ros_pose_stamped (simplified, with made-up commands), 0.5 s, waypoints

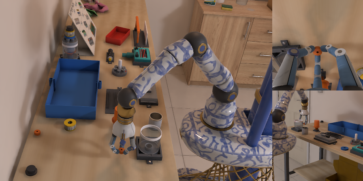R 512 242 50, 2 2 -100, 83 -55 0, 19, tips 0 -18 146, 15 8 146, -16 9 146. Base. Camera 574 1213 994, -8 -83 -56, -100 3 9
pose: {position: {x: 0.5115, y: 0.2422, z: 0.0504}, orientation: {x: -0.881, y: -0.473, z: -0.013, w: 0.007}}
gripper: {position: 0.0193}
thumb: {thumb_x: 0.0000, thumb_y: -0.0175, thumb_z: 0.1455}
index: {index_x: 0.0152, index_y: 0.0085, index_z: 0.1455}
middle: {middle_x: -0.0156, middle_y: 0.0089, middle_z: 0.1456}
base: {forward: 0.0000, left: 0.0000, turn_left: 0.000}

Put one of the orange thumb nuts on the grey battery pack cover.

pose: {position: {x: 0.4923, y: 0.1878, z: 0.1389}, orientation: {x: -0.704, y: -0.700, z: -0.113, w: -0.040}}
gripper: {position: 0.0049}
thumb: {thumb_x: 0.0000, thumb_y: -0.0025, thumb_z: 0.1379}
index: {index_x: -0.0042, index_y: -0.0027, index_z: 0.1332}
middle: {middle_x: 0.0039, middle_y: -0.0023, middle_z: 0.1340}
base: {forward: 0.0000, left: 0.0001, turn_left: 0.000}
